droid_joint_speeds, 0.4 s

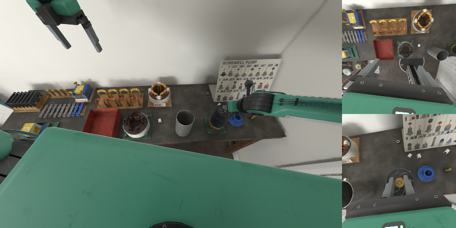R joints 97 59 -121 131 44 -56 -107, 514 -233 232, 49 13 -86, 27 -96 1, 27. L joints -16 121 30 114 122 -88 36, 460 385 526, 0 0 -100, 0 -100 0, 110. Torso joints 753. Base. Camera 120 12 747, 49 9 -86, 18 -98 0

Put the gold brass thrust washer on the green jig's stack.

[-0.02, -0.03, -0.06, -0.02, -0.08, 0.04, 0.06, 0.84, 0.00, 0.00, 0.00, 0.00, 0.00, -0.01, 0.00, 0.00, -0.003, 0.000, 0.000, 0.000]
